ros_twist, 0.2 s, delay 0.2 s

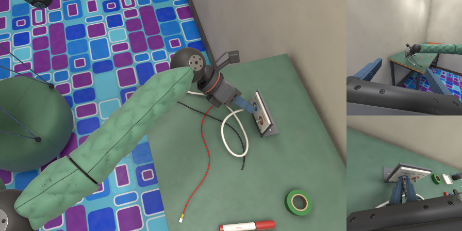R 939 -581 63, 68 -52 -52, -6 -75 66, 11. L 647 -32 252, 55 -83 -7, -82 -52 -22, 110. Base. Camera 651 -826 731, 12 39 -91, 95 -30 0

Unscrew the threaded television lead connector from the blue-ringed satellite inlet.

right_twist: {linear: {x: 0.000, y: 0.000, z: 0.000}, angular: {x: 0.00, y: 0.00, z: 0.00}}
right_gripper: {position: 0.008}
left_twist: {linear: {x: -0.002, y: 0.000, z: 0.001}, angular: {x: 0.00, y: 0.00, z: 0.00}}
left_gripper: {position: 0.110}
cmd_vel: {linear: {x: 0.000, y: 0.000}, angular: {z: 0.00}}
